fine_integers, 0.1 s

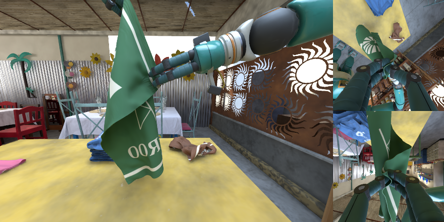R 479 23 1132, 20 93 -32, -98 19 -5, 0, tips 0 -5 146, 12 2 147, -12 3 147. L 499 106 1301, 17 -45 -88, 73 -54 42, 0, tips 0 0 143, 12 -4 148, -12 -4 147. Base. Head 0 10. Camera 201 0 1100, 98 0 -17, 0 -100 0
47942,2301,113232,-12994,15162,8694,0,0,-547,14585,1151,156,14703,-1152,322,14669,49924,10581,130087,23942,11213,-516,0,0,-26,14337,1151,-448,14751,-1152,-370,14737,0,0,0,-2,1735

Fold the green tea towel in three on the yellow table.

48120,1304,114102,-13747,15632,7715,0,0,2054,12972,1151,-1874,13536,-1152,-1645,13584,49961,11212,129819,23567,12074,-116,15,0,-2039,13062,1152,1696,13565,-1152,1728,13544,1,11,0,-2,1744
